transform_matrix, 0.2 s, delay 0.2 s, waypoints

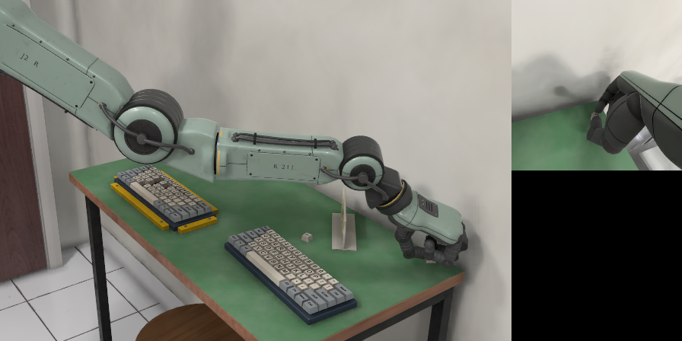R 895 -32 20, 13 23 -97, 97 -25 7, 2, tips 22 40 129, 24 69 131, 8 52 82, -13 48 73. Base. Camera 506 -1043 650, 6 91 -41, 100 -7 1
matrix: 0.224 0.966 0.127 0.895 0.942 -0.248 0.225 -0.032 0.249 0.069 -0.966 0.020; gripper: 0.002; thumb: 0.022 0.040 0.129; index: 0.024 0.069 0.131; middle: 0.008 0.052 0.082; ring: -0.013 0.048 0.073
base: 0.000 0.000 0.000

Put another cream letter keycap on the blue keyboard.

matrix: 0.324 0.935 0.143 0.866 0.913 -0.349 0.212 -0.010 0.248 0.063 -0.967 0.049; gripper: 0.000; thumb: 0.023 0.043 0.127; index: 0.025 0.066 0.129; middle: 0.008 0.053 0.080; ring: -0.013 0.050 0.070
